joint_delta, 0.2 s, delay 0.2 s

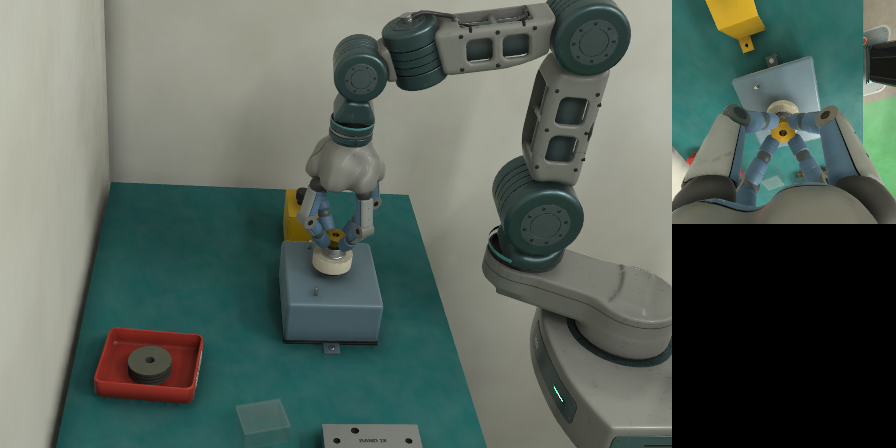R joints 29 -25 -7 121 0 66 -124, 482 -105 144, 0 0 -100, -48 88 0, 24, tips 0 -22 156, 20 0 156, 0 21 156, -23 0 156. Torso joints 561. Base. Camera 681 956 870, -15 -82 -55, -99 11 11

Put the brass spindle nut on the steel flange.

R422618491509504502975485t500527484i459500469m500457466r541500470 B500500500
